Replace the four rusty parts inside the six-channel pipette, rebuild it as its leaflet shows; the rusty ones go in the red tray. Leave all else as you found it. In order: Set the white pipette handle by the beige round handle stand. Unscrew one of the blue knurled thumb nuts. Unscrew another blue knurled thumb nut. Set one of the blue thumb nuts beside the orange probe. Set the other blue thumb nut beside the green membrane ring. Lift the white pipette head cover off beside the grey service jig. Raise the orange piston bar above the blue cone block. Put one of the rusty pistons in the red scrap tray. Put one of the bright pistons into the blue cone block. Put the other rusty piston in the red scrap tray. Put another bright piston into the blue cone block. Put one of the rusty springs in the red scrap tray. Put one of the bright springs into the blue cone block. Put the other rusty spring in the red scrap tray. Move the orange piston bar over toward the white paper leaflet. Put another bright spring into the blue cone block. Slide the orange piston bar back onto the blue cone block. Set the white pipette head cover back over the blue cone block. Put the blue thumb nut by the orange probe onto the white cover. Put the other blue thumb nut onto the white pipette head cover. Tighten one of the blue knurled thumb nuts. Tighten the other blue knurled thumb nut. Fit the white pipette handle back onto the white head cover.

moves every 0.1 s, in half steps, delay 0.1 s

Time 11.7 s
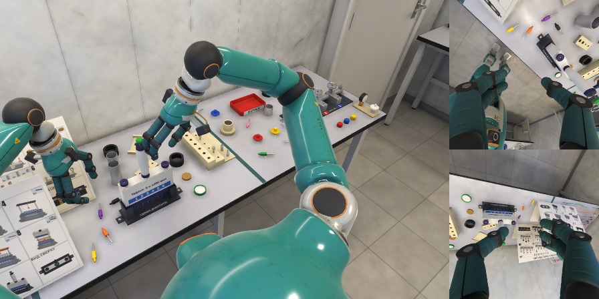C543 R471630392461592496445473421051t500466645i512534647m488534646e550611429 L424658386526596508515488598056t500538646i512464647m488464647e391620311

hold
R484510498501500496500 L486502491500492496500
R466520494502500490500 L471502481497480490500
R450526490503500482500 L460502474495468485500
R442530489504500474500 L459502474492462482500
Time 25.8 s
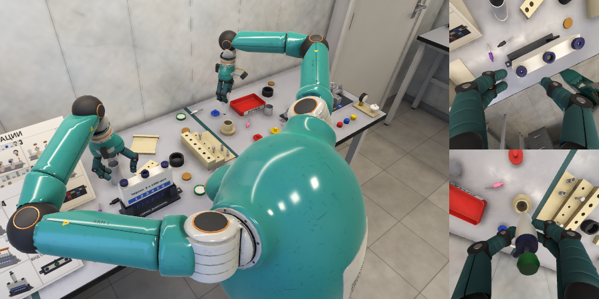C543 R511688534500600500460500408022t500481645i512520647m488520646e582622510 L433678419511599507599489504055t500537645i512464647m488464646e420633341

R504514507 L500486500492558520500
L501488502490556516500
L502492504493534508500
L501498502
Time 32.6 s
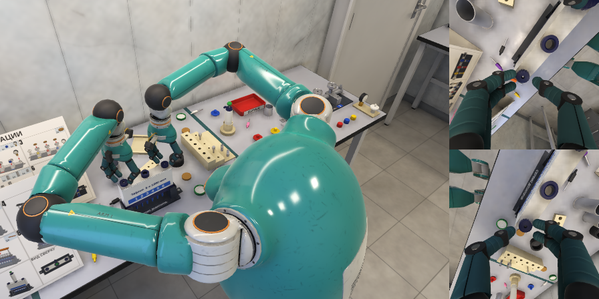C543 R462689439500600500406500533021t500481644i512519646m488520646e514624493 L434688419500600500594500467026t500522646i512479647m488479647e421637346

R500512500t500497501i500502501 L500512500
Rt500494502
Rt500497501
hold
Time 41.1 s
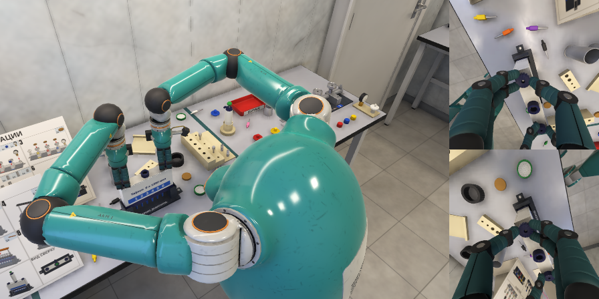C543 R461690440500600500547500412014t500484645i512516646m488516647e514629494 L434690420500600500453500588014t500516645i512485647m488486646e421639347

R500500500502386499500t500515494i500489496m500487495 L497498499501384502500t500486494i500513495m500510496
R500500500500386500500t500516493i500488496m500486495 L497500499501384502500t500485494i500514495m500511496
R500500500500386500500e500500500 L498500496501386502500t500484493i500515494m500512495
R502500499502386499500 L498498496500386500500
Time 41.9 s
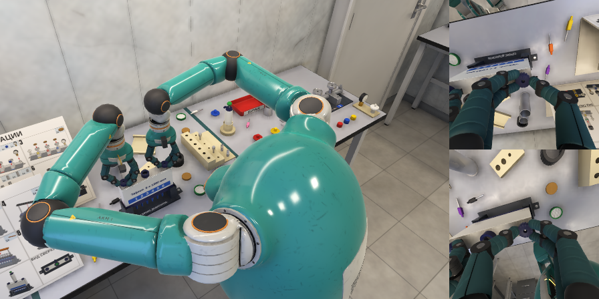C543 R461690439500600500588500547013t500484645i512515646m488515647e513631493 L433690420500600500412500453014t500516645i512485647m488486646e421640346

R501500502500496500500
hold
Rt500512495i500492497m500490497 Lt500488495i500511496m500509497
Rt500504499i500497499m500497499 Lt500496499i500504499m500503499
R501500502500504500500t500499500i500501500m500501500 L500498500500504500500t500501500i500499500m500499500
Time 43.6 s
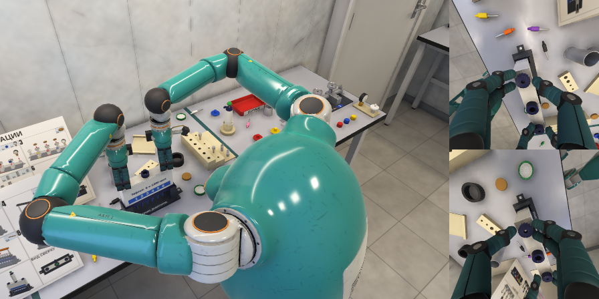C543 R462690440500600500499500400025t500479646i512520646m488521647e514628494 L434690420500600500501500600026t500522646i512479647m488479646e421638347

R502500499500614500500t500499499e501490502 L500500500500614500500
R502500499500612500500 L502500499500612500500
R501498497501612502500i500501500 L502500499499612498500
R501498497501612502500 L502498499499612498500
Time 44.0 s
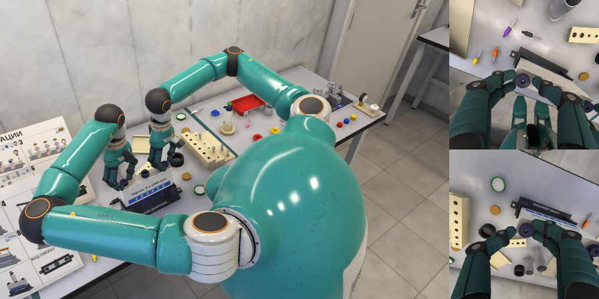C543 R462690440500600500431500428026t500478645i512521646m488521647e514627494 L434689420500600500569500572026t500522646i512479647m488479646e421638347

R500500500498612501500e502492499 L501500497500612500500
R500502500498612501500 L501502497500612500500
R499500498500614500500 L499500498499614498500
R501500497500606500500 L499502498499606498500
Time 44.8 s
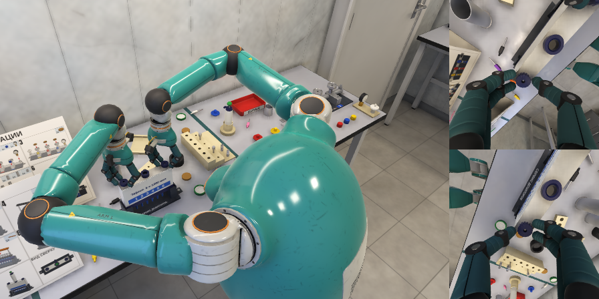C543 R462690439500600500406500533026t500478645i512521646m488521647e514625493 L434690419500600500594500467026t500522646i512479647m488479646e421638346

Rt500503500i500496500m500495499 L500498500t500495500i500504500m500504500
Rt500504500i500495500m500494499 Lt500494500i500505500m500505500
Rm500494500 Lt500494500i500505500
R500500500500498500500t500504500i500495500m500495500 L500500500500496500500t500499500i500505500m500505500
R500500500500488500500t500504500i500495500m500501500 L500500500500488500500i500506500m500505500
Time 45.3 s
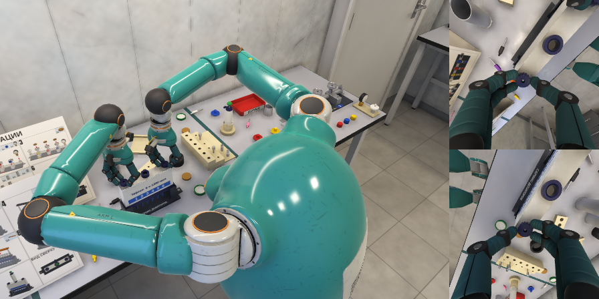C543 R462690439500600500405500533018t500481645i512517647m488516647e514625493 L434689419500600500595500468017t500518646i512483647m488483647e421638346

R503500501500474500500t500499500i500499499m500499499e503494501 L500500500500474500500t500497499i500501500m500501500
R503500501500440500500t500505498i500496498m500494498 L500500500500440500500t500490496i500504498m500503498
R501500502500404500500t500511495i500491496m500489496 L501500502501406502500t500485494i500507496m500507497
R499500503500390500500t500511496m500491497 L499500503501390502500i500509497m500508497
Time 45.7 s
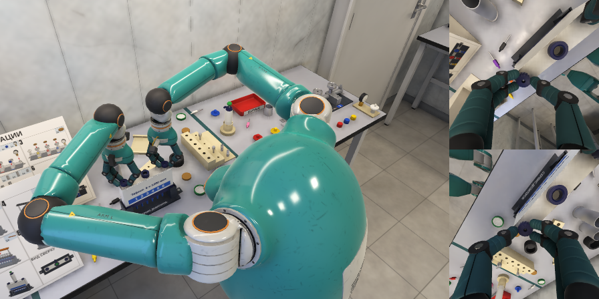C543 R462690439500600500400500499016t500482645i512517647m488515646e514626494 L434689420500600500600500501015t500517646i512484647m488484646e421638346

R499500503500386500500e500502500 L499500503501386502500i500509497
R498500501502386499500i500490497 L498500501500384500500
R498500501502386499500 L498500501500386500500t500487495m500509497
R499500503500386500500m500491497 L498500501501386502500t500486495i500510497
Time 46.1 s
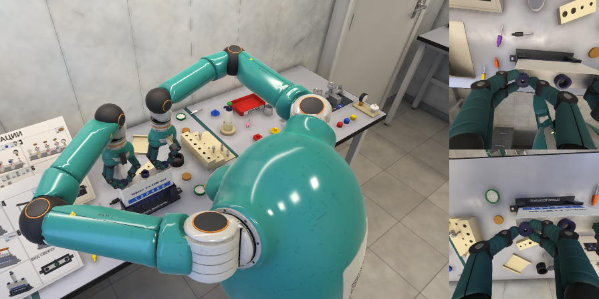C543 R462690440500600500435500424015t500484645i512516646m488514646e514627494 L434689420500600500564500577014t500516645i512484647m488485646e421638347

R499500503500386500500t500510496 L496500502501386502500t500485494i500511496m500510496
R500500500502384499500t500511496i500489496m500490497e499500498 L497500499500384500500
R500500500502384499500t500512495i500488495m500489496 L497500499500384500500t500484493i500512495m500511496
R500500500502386499500t500513494i500487495m500488496 L497500499501386502500
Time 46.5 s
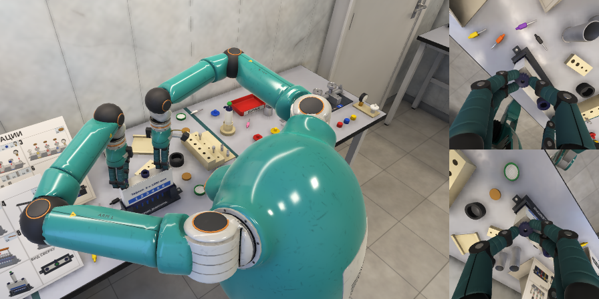C543 R461690440500600500516500401014t500484645i512516646m488514646e514628493 L434689420500600500484500599014t500516645i512485647m488485646e421639347

R500500500502386499500m500489496 L497500499501386502500
R500500500502384499500 L496498497501386502500
R500500500500384500500i500488496e498498501 L496498497500384500500
R500498500500386500500 L499500498500386500500e499496498
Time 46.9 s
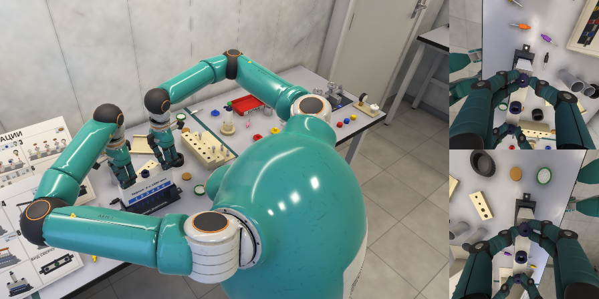C543 R461690439500600500586500449014t500484644i512515646m488514646e513629493 L434689420500600500414500552014t500515645i512485646m488485646e421639346

R500498500502386499500 L499500498501386502500
R500500500502386499500 L499498498501386502500
R500500500500394500500 L501500497500394500500
R500500500500434500500 L501500497500432500500
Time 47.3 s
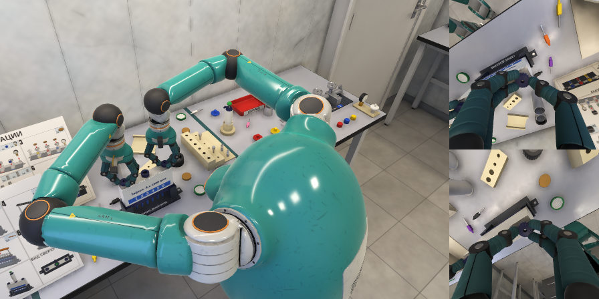C543 R461690439500600500595500531014t500483644i512515646m488514646e513630493 L433689420500600500405500469013t500515645i512485646m488485646e421639346

R500500500500476500500
hold
hold
Rt500510496i500491497m500492497 Lt500488495i500509497m500509497
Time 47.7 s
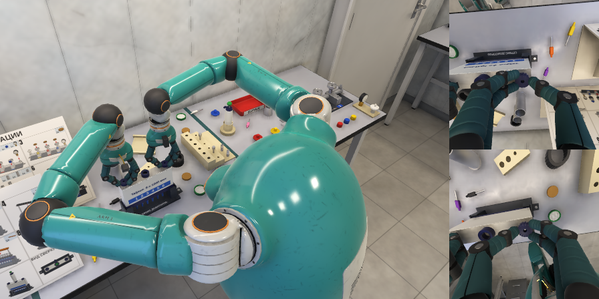C543 R461690439500600500587500549014t500483644i512515646m488514646e513630493 L433689419500600500413500451013t500515645i512485646m488485646e421639346

R498500501500504500500t500504499i500497499m500497499 L500500500500504500500t500496499i500503499m500503499
R498500501500518500500t500499500i500501500m500501500 L500500500500516500500t500501500i500499500m500499500
R498500501501536502500t500498500i500502500m500502500 L500500500500534500500t500502500i500498500m500498500
R499500503501568502500t500497500i500503500m500503500 L498500501498568501500t500503500i500497500m500497500
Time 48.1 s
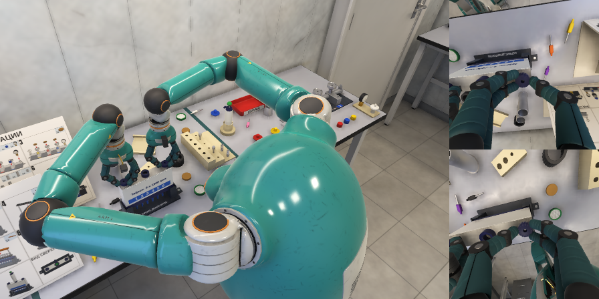C543 R461690439500600500595500530018t500482645i512517647m488517647e513630493 L433689419500600500405500470018t500518646i512482647m488483646e421639346

R499500503500596500500i500503500e501492502 L499500503497598499500t500504500i500497500m500496500
R501500502498610501500t500499500 L501500502499610498500i500497500m500496500
R500500500500614500500 L500500500499612498500i500499500
R500498500500612500500 L501498502500612500500m500499500
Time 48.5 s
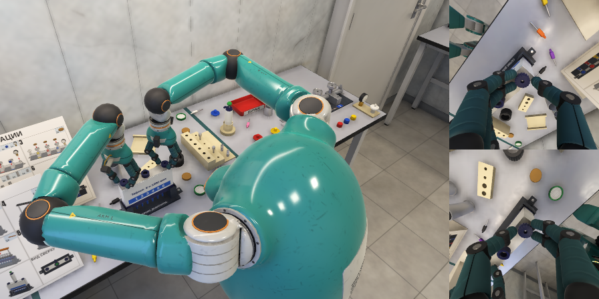C543 R461690440500600500592500460022t500480645i512519647m488519647e513629493 L433689420500600500408500539025t500521646i512479647m488479646e421639346

R501500502500612500500e503490501 L502500504500614500500t500501500
R504500503498612501500i500501500m500502500 L501500502499614498500
R503500501498612501500 L501500502499612498500
R502500499500614500500 L503500501499612498500
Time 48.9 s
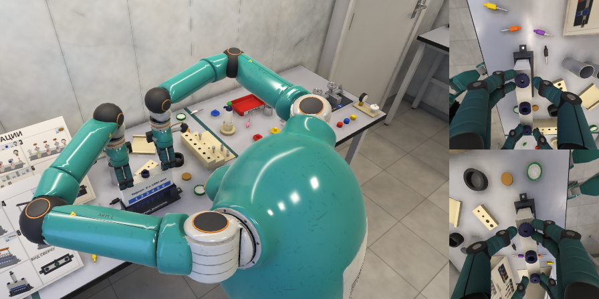C543 R462690440500600500530500405023t500480645i512520647m488520647e514628494 L434689420500600500470500595026t500522646i512479647m488479646e421638347

R502500499500614500500t500499500e499492498 L502500499500612500500
R502500499500612500500 L502500499500612500500
R502500499500612500500t500498501 L502500499499612498500
R502500499498612501500 L502500499499614498500
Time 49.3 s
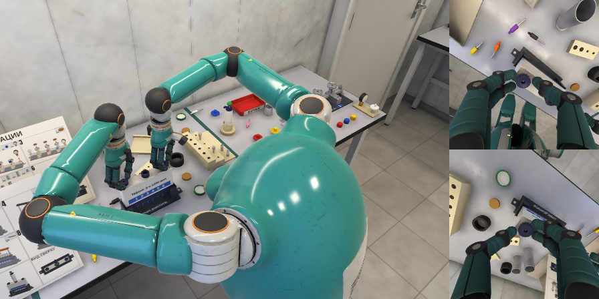C543 R462690440500600500448500415024t500479645i512520647m488520647e514627494 L434689420500600500552500586026t500522646i512479647m488479646e421638347

R500500500498612501500e502490499 L502500499499614498500
R500500500500614500500m500501500 L501500497500612500500
R501500497500614500500 L501500497500612500500
R501502497500612500500 L501502497499612498500
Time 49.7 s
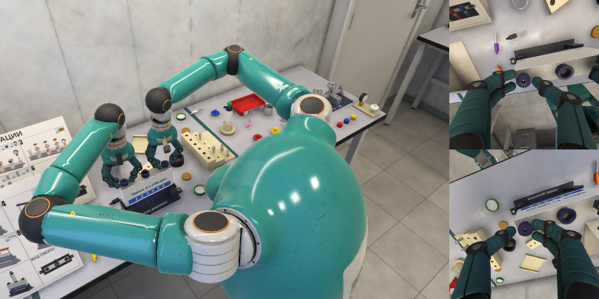C543 R462690439500600500400500494026t500478646i512520647m488521647e514626493 L434689420500600500600500506026t500522646i512479647m488479646e421637346

R499500498500604500500e499490498 L500500500499604498500
R499498498498566501500 L498498501500566500500
hold
hold
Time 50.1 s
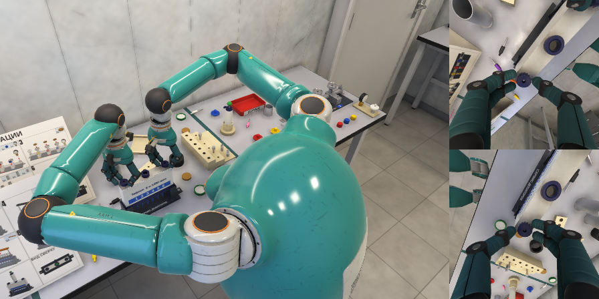C543 R462689439500600500406500533026t500478646i512520647m488521647e514624493 L434689420499600500594501467026t500522646i512479647m488479646e421637346

hold
Rt500505500i500496500m500496500 Lt500495500i500505500m500504500
Rt500506500i500495500m500495500 Lt500494500i500506500
Rt500506500i500495500m500495500 Lt500494500i500506500m500505500
R501500502500496500500t500506500i500495500m500495500 L500500500500498500500t500499499i500506499m500505500
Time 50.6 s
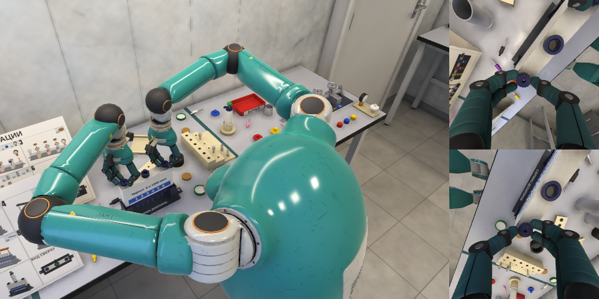C543 R462689439500600500405500532017t500483646i512517647m488518647e514624493 L434689420500600500595500468017t500518646i512484647m488483646e421637346

R501502502502488499500t500502500i500499500m500499500 L500500500500490500500t500500499i500501499m500505500
R500502500502476499500t500507497i500495498m500495498 L500500500500474500500m500505500
R501502502500440500500t500513494i500490496m500491496 L500500500500438500500t500495499i500504499m500501500
R499500503500404500500t500517492i500487495m500488495 L501500502500404500500t500489497i500508498m500505498
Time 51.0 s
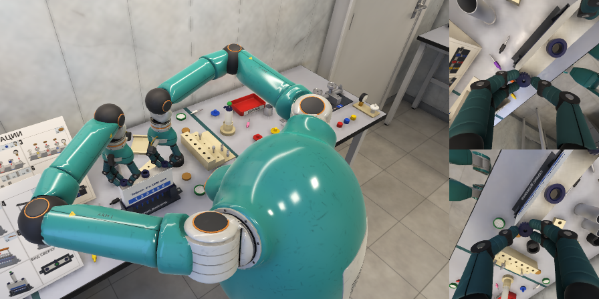C543 R462690439500600500400500509015t500484646i512516647m488516646e514625493 L434689420500600500600500491017t500519646i512484647m488485647e421637346

R499500503500390500500 L501500502500390500500t500486495i500510497m500507497
R499500503500388500500i500487495m500488496e501502502 L499500503501388502500m500508496
R498500501500386500500 L498500501501386502500i500511496m500509496
R498500501502384499500 L498498501501386502500m500508497
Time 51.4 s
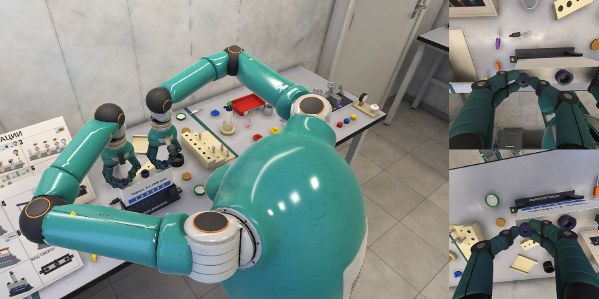C543 R462690440500600500427500431013t500485645i512515646m488516646e514627494 L434689420500600500573500569014t500517645i512485647m488486646e421638347

R498500501502384499500 L498498501501386502500
R498500501500386500500e500502500 L498498501501386502500
R498500501500386500500 L498500501500384500500
R497500499502386499500 L497500499500386500500t500487495m500509497
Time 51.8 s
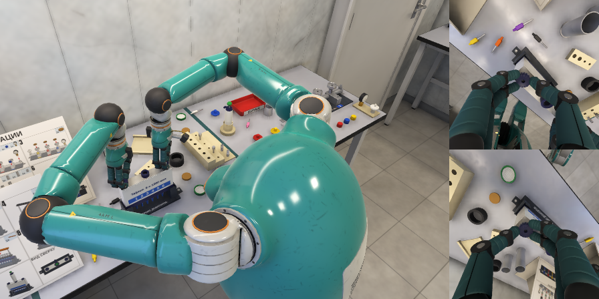C543 R462690440500600500506500400013t500485645i512515646m488516646e514628494 L434689420500600500494500600014t500517645i512485647m488485646e421638347

R499500498502386499500 L497498499501386502500t500488496m500508497
R499500498500386500500e500500500 L497498499501384502500
R499500498500386500500 L497498499501386502500t500488495m500509497
R499500498500384500500 L497500499501386502500
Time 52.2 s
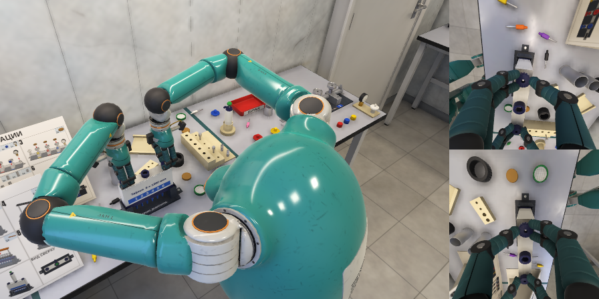C543 R461690439500600500586500448013t500485645i512515646m488516646e513629493 L433689420500600500414500552014t500517646i512485647m488485646e421639347

R500500500500384500500 L499500498501384502500
R502500499502386499500 L499498498501384502500t500487495i500512496m500510496
R502500499502386499500e497498499 L499498498500386500500t500485494i500513495m500511495
R502500499500394500500 L500500496500394500500t500484493i500514495m500513495e498496496
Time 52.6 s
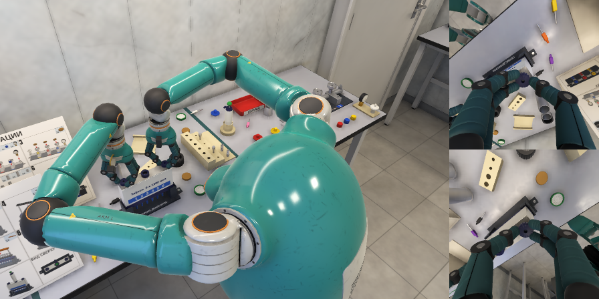C543 R461690439500600500595500531013t500485645i512515646m488516646e513630493 L433689420500600500405500469014t500516645i512485647m488485646e421639346

R502500499500434500500 L499500498501434502500
R501500502500476500500 L499498498501478502500
R501500502 L500498500500496500500i500515494
hold
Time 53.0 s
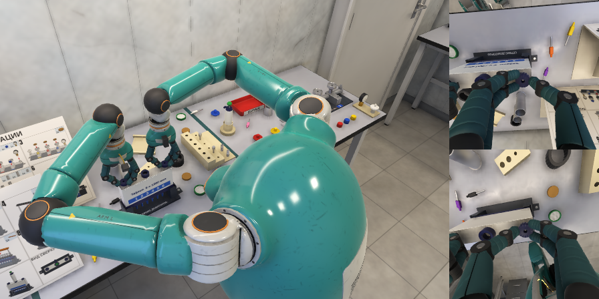C543 R461690439500600500587500549013t500484645i512515646m488515646e513630493 L434689419500600500413500451013t500516645i512485647m488485646e421639346

hold
Rt500512495i500491497m500492497 L499500498500502500500t500490496i500510497m500508497
R500500500500504500500t500504498i500497499m500497499 L499500498500504500500t500497499i500503499m500503499
R500500500500518500500t500499500i500501500m500501500 L500498500500516500500t500501500i500499500m500499500
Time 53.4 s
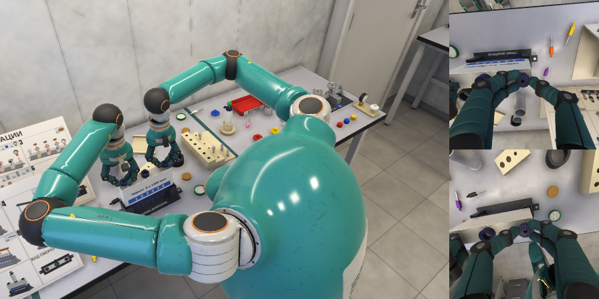C543 R461690439500600500588500548014t500484645i512515646m488516646e513630493 L434689419500600500412500452014t500516646i512484647m488485646e421639346

R501500502500536500500t500498500i500502500m500502500 L498500501500536500500t500502500i500498500m500498500
R501500502500568500500t500497500i500504500m500503500 L498500501500568500500t500503500i500497500m500497500
R499500503500596500500t500497500i500504500m500504500 L500500500500598500500t500504500i500497500m500496500
R499500503500610500500e502492499 L501500502499610498500i500497499m500495500
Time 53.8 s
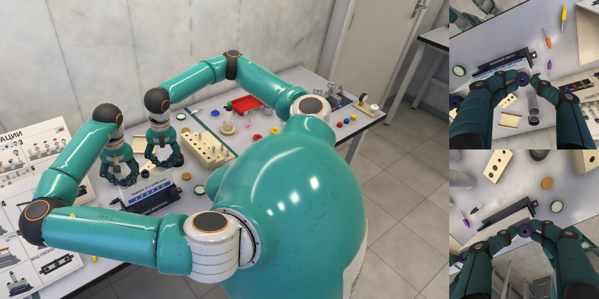C543 R461690440500600500600500491022t500480646i512519646m488520646e513630494 L433689420500600500400500509023t500520646i512480647m488481647e421639346

R500500500500612500500t500498500i500502500 L501500502497612499500m500496500
R500498500500612500500 L501500502500614500500m500498500
R501502502500612500500i500501500 L503502501500612500500
R501500502500614500500i500501500 L503500501500612500500m500501500
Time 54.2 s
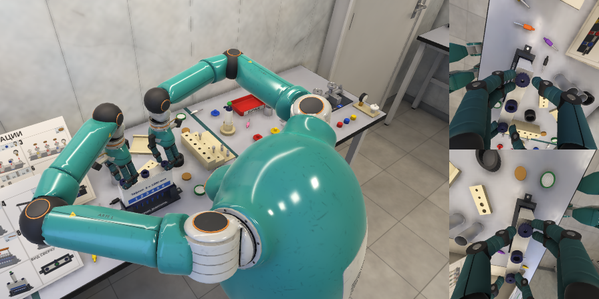C543 R461690440500600500567500426025t500478646i512520646m488521646e514629493 L434689420500600500433500574026t500522646i512479647m488478647e421638346

R503500501500614500500e501490502 L501498502499614498500
R503500501500612500500 L501500502499612498500i500501500
R502498499500612500500 L502500499500612500500
R502498499501612502500 L502500499500614500500
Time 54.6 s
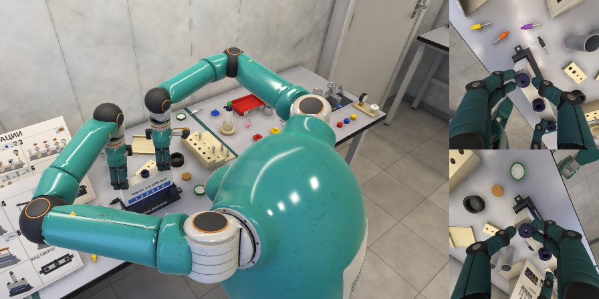C543 R462690440500600500488500401025t500478646i512521646m488521647e514628494 L434689420500600500511500599025t500522646i512479647m488479647e421638347

R502500499501614502500e502490499 L502500499499614498500
R502500499498612501500 L502500499499612498500
R502498499498612501500 L502500499500612500500
R501502497500614500500 L502502499500612500500
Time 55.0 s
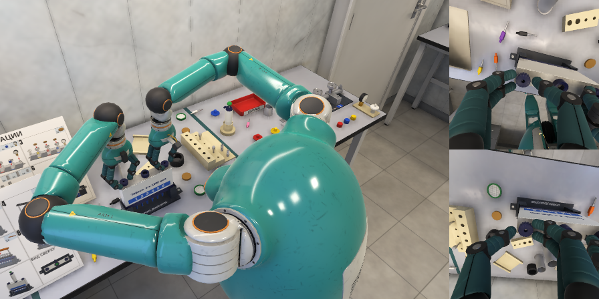C543 R462689440500600500412500453025t500478646i512521646m488521647e514626494 L434689420500600500588500547025t500522646i512479646m488479647e421638346

R499500498500614500500e498490496 L501500497499612498500
R499500498498612501500 L501500497499614498500
R499500498498604501500 L499500498500606500500
R502502499500566500500 L499500498500564500500
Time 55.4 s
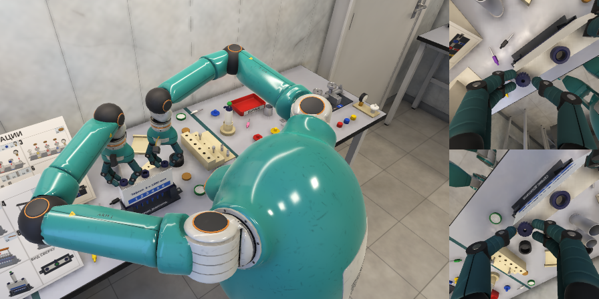C543 R462690439500600500403500523025t500478646i512521646m488521647e514625493 L434689420500600500597500476025t500522646i512479646m488479647e421637346

L500498500500522500500
R500498500500504500500
L500500500
Rt500505500i500496500m500496500 Lt500495500i500504500m500504500
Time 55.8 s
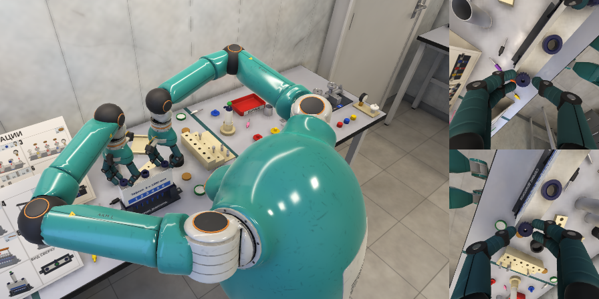C543 R462690439500600500406500533025t500478646i512521646m488521647e514625493 L434689419500600500594500467025t500522646i512479646m488479647e421637346

Ri500495500m500495500 Lt500494500i500505500m500505500
R500500500500498500500t500505500 Lt500494500i500505500m500505500
Rt500505500i500495500m500495500 L500502500500498500500i500505500m500505500
R500500500500496500500t500501500i500501500m500495500 L500502500500496500500t500500499i500500499m500505500
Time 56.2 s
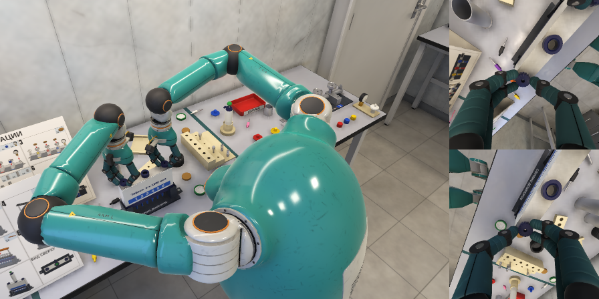C543 R462689439500600500405500532017t500483646i512517647m488516647e514625493 L434689419500600500595500468016t500517646i512483647m488484647e421637346

R500500500500490500500t500502500i500499500m500499500 L500502500500490500500t500495498i500503499m500503499
R500500500500476500500t500508497i500494498m500496498 L500500500500476500500t500488495i500507497m500506497
R500500500500438500500t500513495i500490497m500493497 L501500502500440500500t500482493i500512496m500510495
R499500503500404500500m500492497e500500500 L499500503500404500500i500513496m500511496
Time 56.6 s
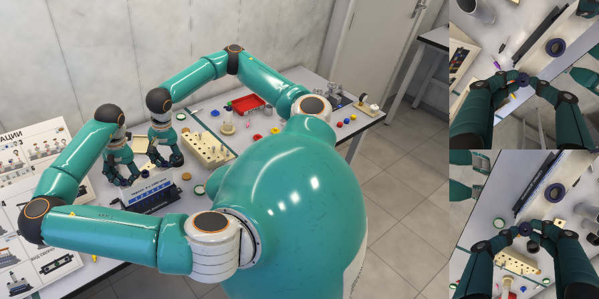C543 R462689439500600500400500509015t500484646i512517647m488516647e514626494 L435689420500600500600500491014t500516645i512484646m488485646e421637346

R499500503500390500500t500512495i500490497m500491497 L499500503501388502500m500512495
R498500501502386499500 L498500501501386502500
R498500501502386499500 L498500501501386502500
R498500501500386500500e500502500 L496500502500386500500m500511496
